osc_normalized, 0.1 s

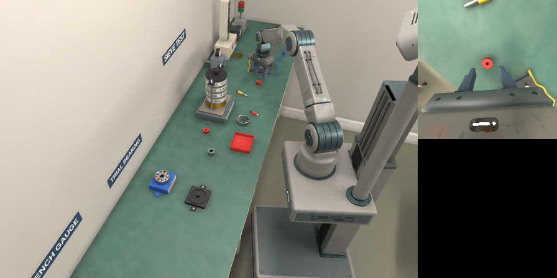R 245 -623 864, 0 0 -100, 69 -72 0, 50. Base. Camera 430 909 1927, 4 -70 -71, -100 -5 -1

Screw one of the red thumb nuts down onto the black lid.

[0.003, 0.003, -0.014, 0.000, 0.000, 0.000, 0.08, 0.000, 0.000, 0.000]
